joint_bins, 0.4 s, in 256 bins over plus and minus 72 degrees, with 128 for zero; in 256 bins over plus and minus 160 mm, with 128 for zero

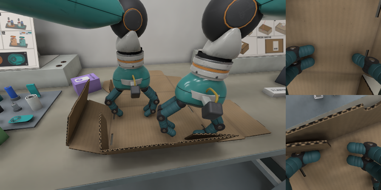R joints 88 50 -95 108 89 -60 -6, 384 -94 19, -8 13 -99, 16 98 11, 40, tips 0 -29 130, 12 28 130, -12 28 131. L joints 85 31 -84 83 81 -75 -12, 469 28 12, 1 0 -100, -13 99 0, 60, tips 0 39 137, 12 -38 138, -12 -39 139. Torso joints 478. Base. Head 0 33. Camera 196 0 252, 84 0 -55, 0 -100 0

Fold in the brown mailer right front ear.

129 133 128 130 124 129 117 81 128 127 128 128 128 128 128 128 128 128 128 128 128 128 128 128 128 128 128 128 128 127 128 128 129 127 128 128 128 128 128 128
